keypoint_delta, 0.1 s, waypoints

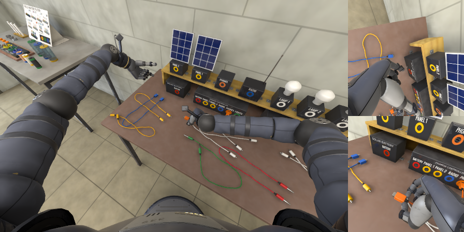R 84 606 432, -39 90 17, 41 0 91, 5, tips 18 33 107, 18 59 108, 7 45 62, -10 43 56, -22 42 51. L -112 423 630, 96 25 9, 26 -87 -43, 71, tips 15 12 123, 15 -104 124, 6 -44 74, -10 -40 66, -21 -39 60. Base. Head 0 53. Camera 654, 0 80 61, 100 0 0

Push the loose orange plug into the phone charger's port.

R506494501505501514505501504t500506496i501493496m500500500r500500500l500500500 L499500499501496499499505501t500500500i500498500m500500500r500500500l499500500 B500500500 E498500
